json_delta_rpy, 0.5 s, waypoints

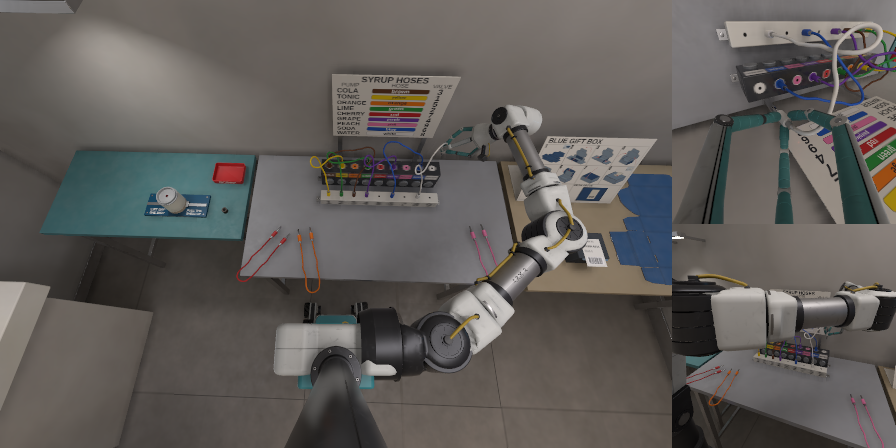R 710 -431 259, 31 42 -85, 51 68 52, 11, tips 0 -12 198, 11 6 199, -9 6 199. Base. Head 0 68. Camera 33 -12 1168, 37 1 -93, 0 -100 -1

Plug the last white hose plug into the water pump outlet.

{"arm": {"position": {"x": 0.4, "y": 0.0, "z": -81.3}, "rotation": {"roll": 0.4, "pitch": -0.5, "yaw": -0.2}, "grip": 0.00, "thumb": {"thumb_x": 0.0, "thumb_y": 10.7, "thumb_z": -3.7}, "index": {"index_x": -20.6, "index_y": -8.6, "index_z": -8.6}, "middle": {"middle_x": 16.2, "middle_y": -8.8, "middle_z": -7.2}}}
